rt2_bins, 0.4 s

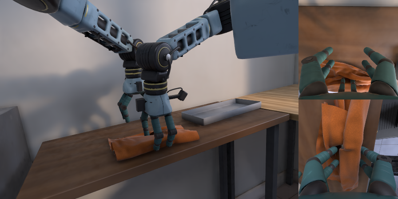R 362 96 23, 15 -3 -99, -98 16 -15, 49, tips 19 -33 131, 19 32 131, -19 32 131, -19 -33 131. L 513 76 59, 9 -1 -100, -12 -99 0, 72, tips 18 44 131, 19 -44 131, -19 -44 132, -19 44 131. Base. Camera -17 326 216, 85 -49 -18, -51 -85 -11

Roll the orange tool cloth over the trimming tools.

0 128 128 128 128 128 128 143 128 128 128 128 128 128 128 128 128 128 128 128 112 130 121 130 127 103 112 128 124 128 128 131 128 128 131 128 128 124 128 128 128 128
